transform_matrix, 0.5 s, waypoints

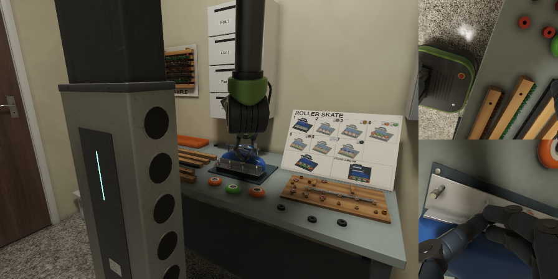R 414 -47 99, -5 9 -100, -44 89 10, 0, tips 0 -9 146, 12 4 143, -12 4 143. L 219 503 165, 0 0 -100, 97 24 0, 126, tips 0 75 145, 12 -74 147, -12 -74 147. Base. Camera -413 -450 426, 79 55 -26, 57 -82 -3
right matrix: -0.896 -0.442 -0.047 0.414 -0.444 0.892 0.085 -0.047 0.004 0.097 -0.995 0.099; gripper: 0.000; thumb: 0.000 -0.009 0.146; index: 0.012 0.004 0.143; middle: -0.012 0.004 0.143
left matrix: -0.237 0.971 0.000 0.219 0.971 0.237 0.001 0.503 0.001 0.000 -1.000 0.165; gripper: 0.126; thumb: 0.000 0.075 0.145; index: 0.012 -0.074 0.147; middle: -0.012 -0.074 0.147
base: 0.000 0.000 0.000

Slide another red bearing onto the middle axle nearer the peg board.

right matrix: -0.896 -0.442 -0.047 0.413 -0.444 0.892 0.085 -0.047 0.004 0.097 -0.995 0.091; index: 0.012 0.008 0.146; middle: -0.012 0.008 0.146
